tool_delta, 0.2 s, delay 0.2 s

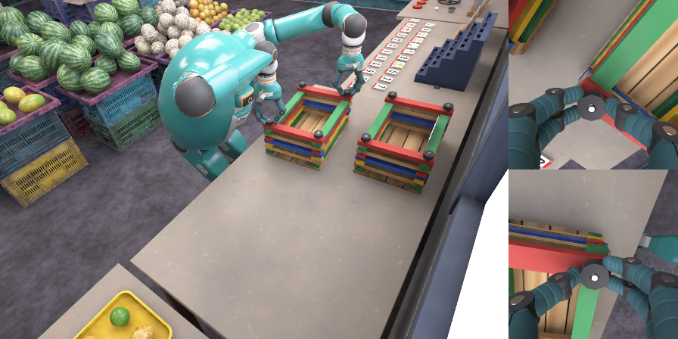R -12 632 893, -1 100 0, -95 -1 31, 21, tips 0 -19 145, 12 18 146, -12 19 146. L 279 632 1032, 0 100 1, -100 0 -9, 20, tips 0 19 145, 12 -17 146, -12 -19 146. Base. Camera 1585, -7 69 72, 99 10 0

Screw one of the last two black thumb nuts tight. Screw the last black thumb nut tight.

R500501500500500602485t500507498i500496499m500495499 L498500500501501604485t500494498i500503499m500507498
